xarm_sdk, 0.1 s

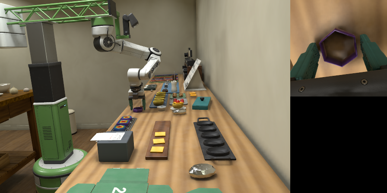R 527 -48 25, 0 20 -98, 100 -2 0, 72. Base. Camera 772 -1486 386, -13 97 -20, 99 12 -6
arm.set_servo_cartesian([527.0, -47.9, 24.7, -179.8, -11.6, 88.7])
arm.set_gripper_position(653)
base.move(0.0, 0.0, 0.0)

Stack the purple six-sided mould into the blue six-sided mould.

arm.set_servo_cartesian([526.9, -47.9, 24.9, -179.9, -11.6, 88.7])
arm.set_gripper_position(490)
base.move(0.0, 0.2, 0.0)
